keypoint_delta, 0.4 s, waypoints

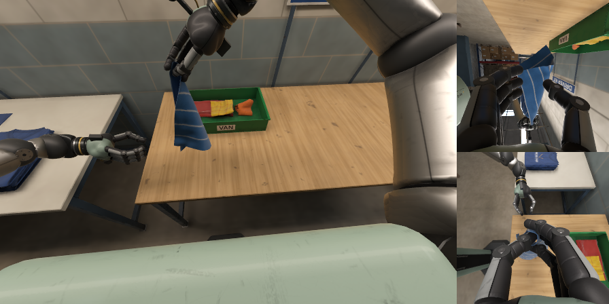R -127 197 385, -72 69 -5, -12 -5 99, 0, tips 0 -1 144, 23 -5 144, 0 12 150, -23 -5 144. L -317 442 332, 93 29 23, -23 -3 97, 34, tips 0 27 145, 23 -25 146, 0 -25 147, -23 -25 147. Base. Head -5 55. Camera 658, 0 82 57, 100 0 0

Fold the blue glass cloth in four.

R499486511503503498505505498t500509496i500500500m500484493r500500500 L505512507504472511509472503t500500500i500500500m500500500r500500500 B500500500
